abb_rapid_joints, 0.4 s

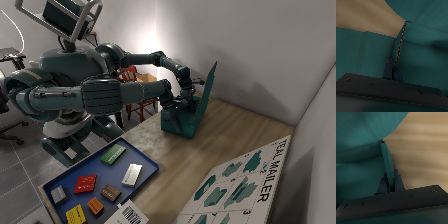R joints 105 8 -111 95 -102 72 99, 489 18 38, 40 -4 -91, -13 -99 -2, 14. L joints 74 56 -77 106 -112 76 43, 516 246 20, 35 -5 -93, -15 -99 0, 2. Torso joints 256. Base. Camera 593 -533 512, -23 79 -56, 96 29 1
T_ROB_R: MoveAbsJ [104.5,7.7,-110.8,95.3,-101.7,71.5,98.5], vmax, fine, tool0;
T_ROB_R: g_MoveTo 13.9;
T_ROB_L: MoveAbsJ [74.3,55.6,-77.4,106.3,-112.3,76.5,42.7], vmax, fine, tool0;
T_ROB_L: g_MoveTo 2.4;
Set_torso [256.2];
Set_base [0.0,0.0,0.0];

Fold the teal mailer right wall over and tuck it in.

T_ROB_R: MoveAbsJ [101.7,5.6,-112.6,92.1,-103.1,70.5,98.5], vmax, fine, tool0;
T_ROB_R: g_MoveTo 7.7;
T_ROB_L: MoveAbsJ [73.1,56.4,-77.6,106.1,-112.4,74.1,41.5], vmax, fine, tool0;
T_ROB_L: g_MoveTo 0.0;
Set_torso [254.3];
Set_base [0.1,0.2,0.0];
